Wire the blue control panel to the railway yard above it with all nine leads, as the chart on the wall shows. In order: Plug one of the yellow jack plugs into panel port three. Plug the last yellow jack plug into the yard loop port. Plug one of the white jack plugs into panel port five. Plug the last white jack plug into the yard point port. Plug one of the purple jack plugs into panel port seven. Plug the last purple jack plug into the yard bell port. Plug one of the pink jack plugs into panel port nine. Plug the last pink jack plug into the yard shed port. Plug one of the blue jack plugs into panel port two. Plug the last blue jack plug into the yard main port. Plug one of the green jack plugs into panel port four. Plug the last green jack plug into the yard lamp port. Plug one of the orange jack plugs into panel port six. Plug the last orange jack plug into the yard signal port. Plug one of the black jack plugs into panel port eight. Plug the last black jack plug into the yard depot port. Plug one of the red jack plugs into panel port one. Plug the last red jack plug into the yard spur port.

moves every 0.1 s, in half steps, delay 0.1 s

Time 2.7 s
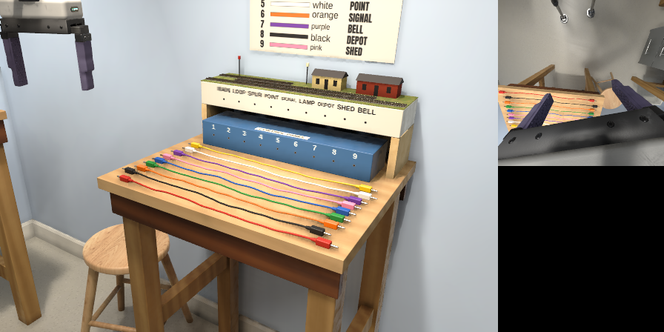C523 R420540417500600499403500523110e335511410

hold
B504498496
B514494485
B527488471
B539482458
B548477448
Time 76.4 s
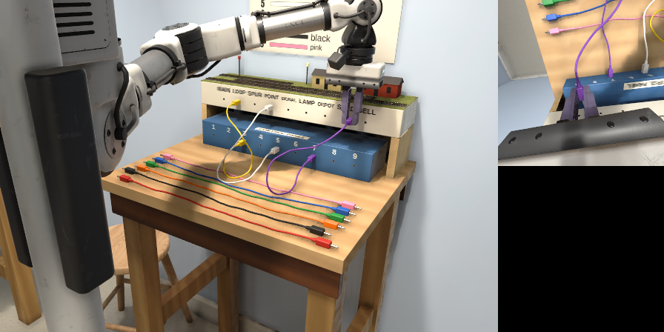C523 R558573473500600499413501550011e470531458

R529522534
R513512523502502499500
R503504508
hold
hold
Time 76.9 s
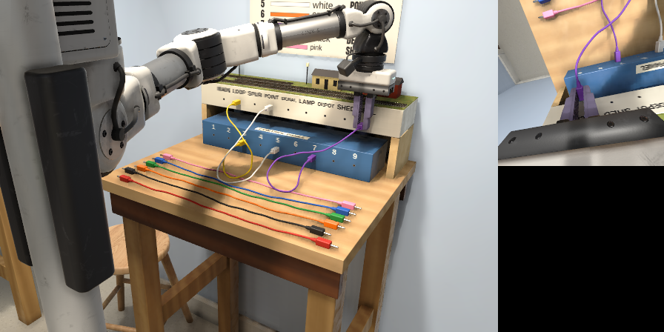C523 R562576477501600500416501554011e474533457

hold
hold
hold
hold
hold
hold
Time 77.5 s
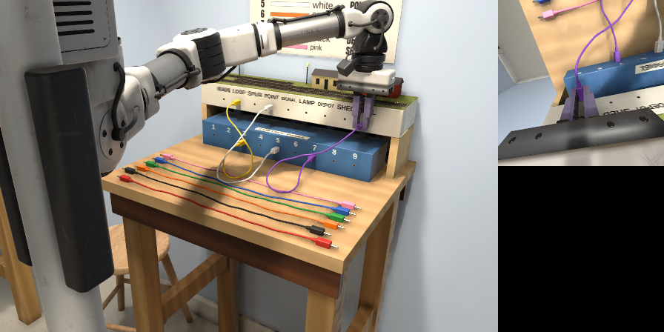C523 R562576477501600499416501554011e474533457

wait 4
R501500502
R503500505
R504500507
R505500508
R507500510
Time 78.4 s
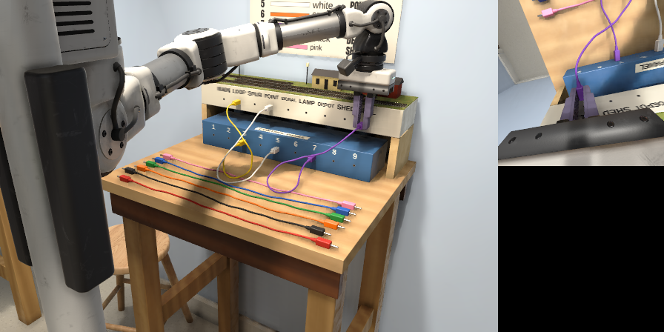C523 R562576478501600499416501554011e475533456

R507500510
R507500510
R507500510
R508500512
R508500512
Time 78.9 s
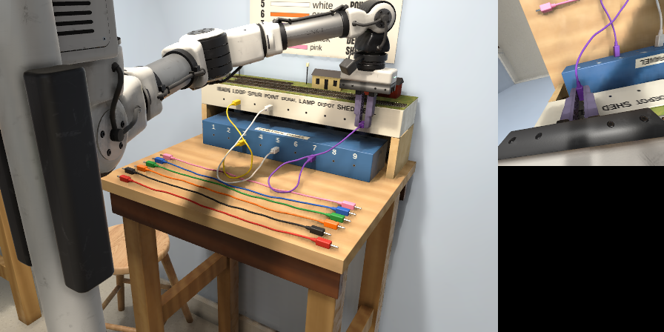C523 R564576480501600499416501554011e478533456

R509500513
R510500515
hold
R504500507
R501500502
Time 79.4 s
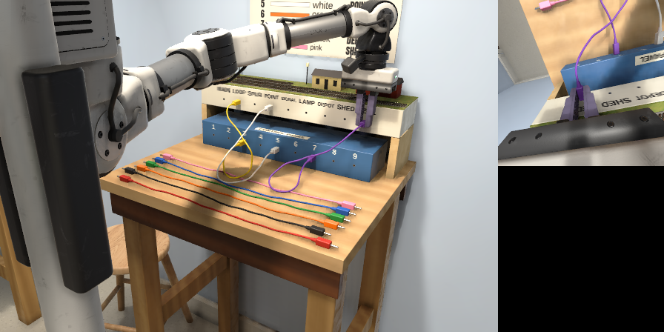C523 R564576481500600498416501554011e480533455

R500500500
hold
hold
hold
hold
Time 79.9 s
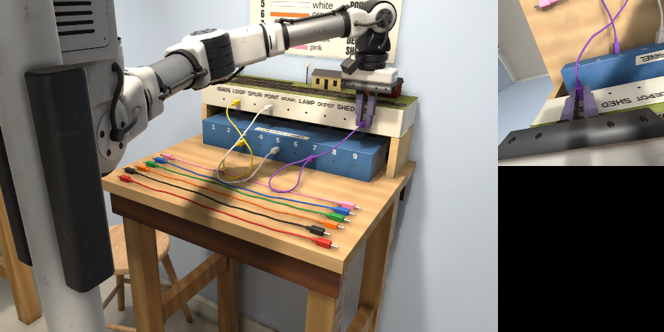C523 R564576481501600499416501554011e479533455

hold
R500500500500500500515
R500500500500500500509
hold
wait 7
R492482488501506497500
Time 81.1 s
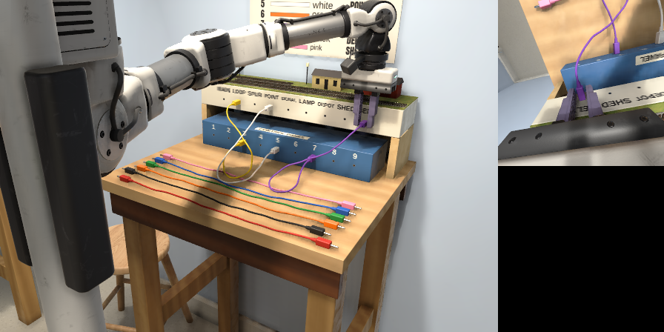C523 R564576481501600499416501554020e479533455

R485466474502514496500e468482509
R483468466503524493500e460484512
R484486465501532490500e457498514
R487502466501536490500
R489508464502538489500
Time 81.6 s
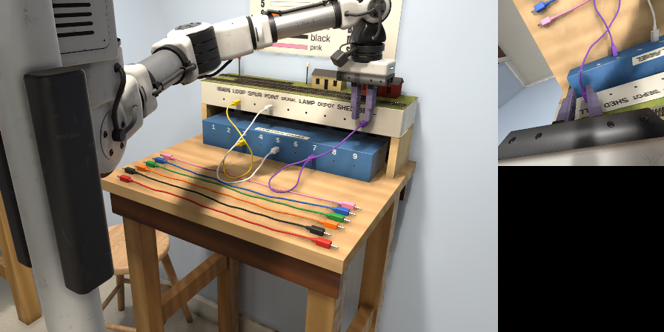C523 R561570474507600500428505569020e468531458

R488512463502538489500
R489516464502538489500
R490520466502538489500
R490520466502538489500
R490520466502536489500e468524506
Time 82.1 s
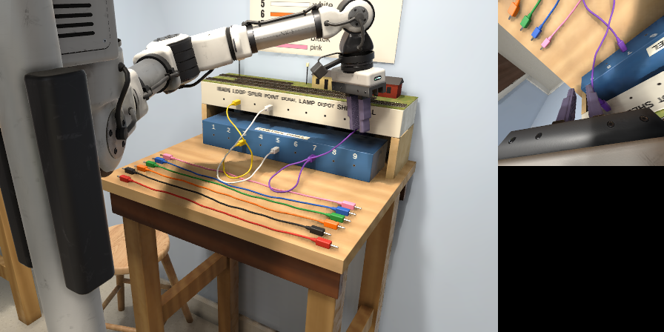C523 R558574465517599499454508589020e460537461

R490522466502536489500e470524505
R490524466501538490500e472528504
R490522466501538490500e471528503
R490522466502538489500
R488522467502538489500
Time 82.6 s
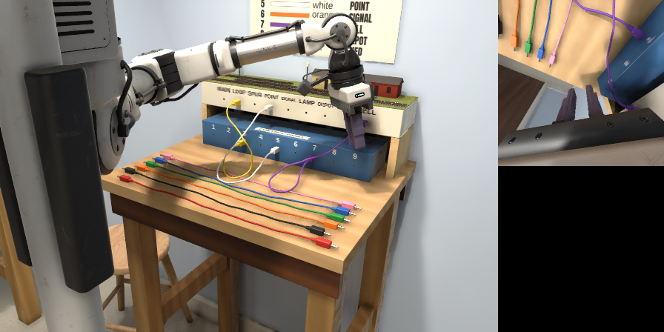C523 R555579456526596494488509599020e452544462

R490522466502538489500
R490524466502536489500
R490524466502536489500
R488524467502538489500
R490526466502538489500e481526496
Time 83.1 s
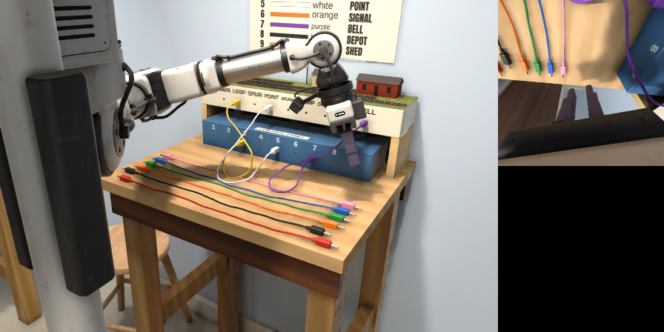C523 R552586447534593486527505596020e444556462

R491528468502536489500
R490528471502530492500
R492526477501520494500
R494516487501510497500
hold
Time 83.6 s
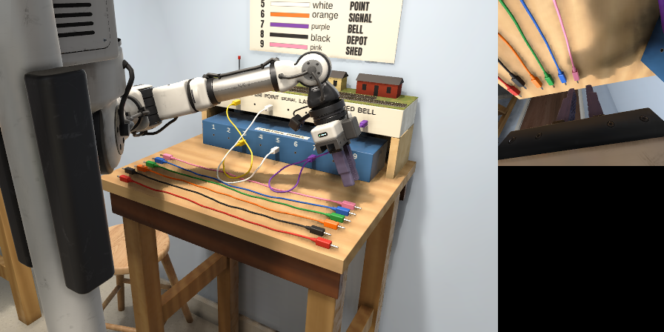C523 R550593439537591478551500586020e440562460

hold
R500500500
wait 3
R501516497498502501500
R501530494498504501500
R502538496500504500500
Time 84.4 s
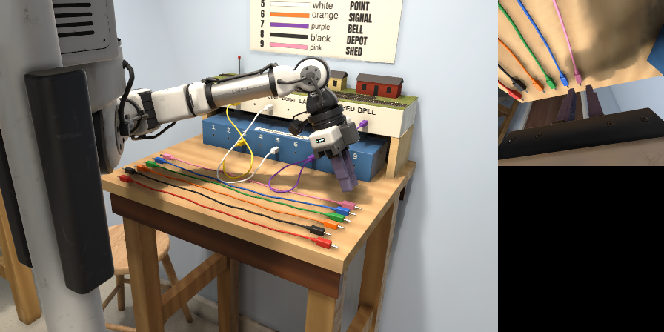C523 R550596438536590477553501585020e441564460

R501538497
R499532498501502502500
R498524501
R500514500500500500500
R500504500
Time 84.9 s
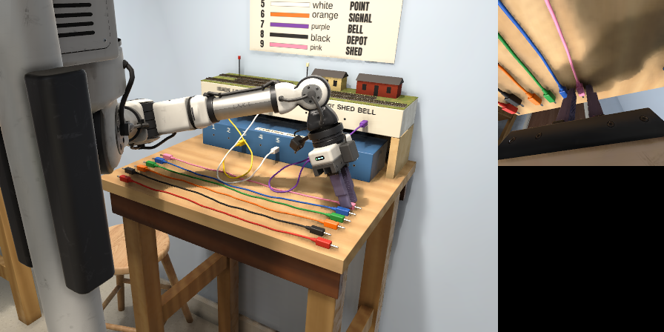C523 R550603438535591477554501584020e440568459

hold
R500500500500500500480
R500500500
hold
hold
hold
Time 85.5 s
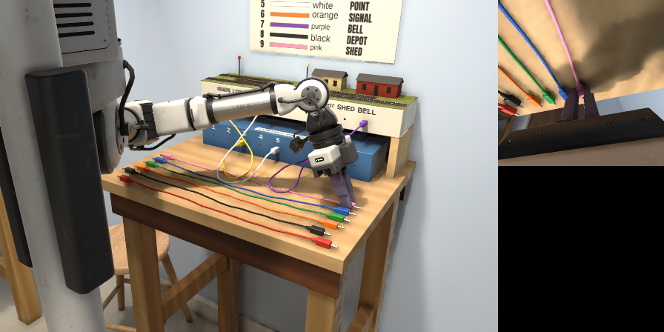C523 R550603438535591477554500584011e440568459

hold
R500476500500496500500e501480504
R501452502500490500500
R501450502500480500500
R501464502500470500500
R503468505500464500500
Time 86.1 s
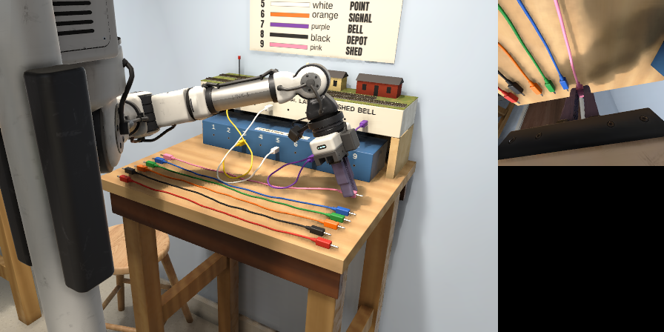C523 R550596438537591480547501588011e440563460

R504470507500462500500
R504470507500462500500e499474506
R503468508500464500500e503472505
R504468509500464500500e508472504
R505470511500462500500e508474504
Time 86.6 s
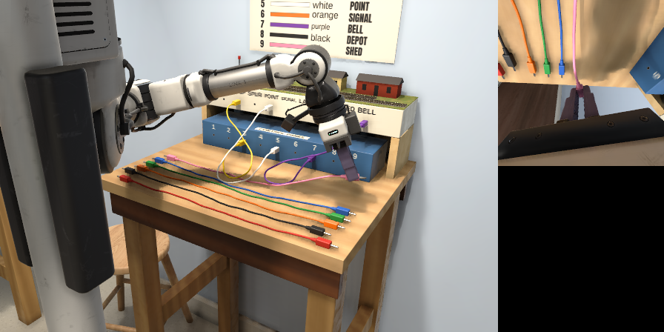C523 R551588440541591493515501599011e440557461

R504472514500462500500e509476503
R507472517500464500500e514474503
R508472519500464500500e518472502
R509474521500462500500e518474502
R510476522500462500500e520476501
